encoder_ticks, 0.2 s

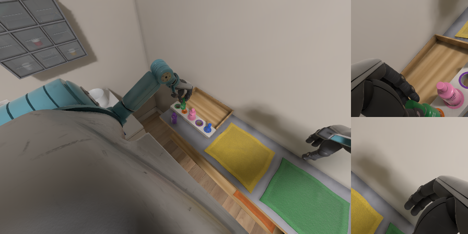R joints 109 42 -108 121 -123 73 -92, 482 -149 237, 0 0 -100, 100 -2 0, 50, tips 15 14 124, 21 79 125, 4 79 125. L joints 9 34 5 123 38 -87 6, 438 325 134, 0 -1 -100, -99 17 0, 10, tips 16 -33 124, 22 -57 125, 4 -58 125. Torso joints 363. Base. Camera 101 51 583, 41 41 -82, 71 -71 0
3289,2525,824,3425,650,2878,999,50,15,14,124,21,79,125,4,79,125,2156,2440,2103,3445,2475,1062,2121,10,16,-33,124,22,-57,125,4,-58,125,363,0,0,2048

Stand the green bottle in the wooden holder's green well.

3289,2525,824,3424,650,2878,999,50,15,14,124,21,79,125,4,79,125,2182,2477,2139,3347,2533,1100,2051,0,16,-42,122,21,-51,123,4,-55,124,363,0,0,2048
